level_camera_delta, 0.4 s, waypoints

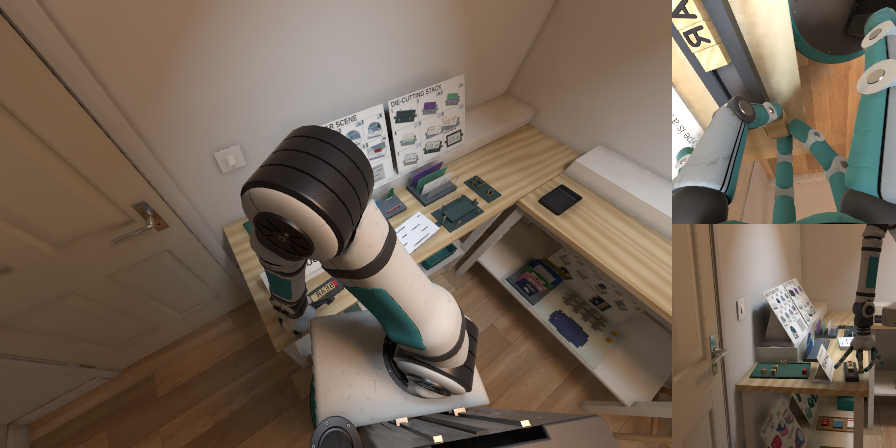R -107 829 197, 1 100 0, -57 1 -82, 18, tips 0 -17 147, 100 -32 140, 8 10 145, -11 17 147, -106 -34 136. Base. Camera 1703, 0 82 57, 100 0 0

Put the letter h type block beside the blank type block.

R500505500500500500485t500504497i500500500m500500500r503495497l500500500 B500500500
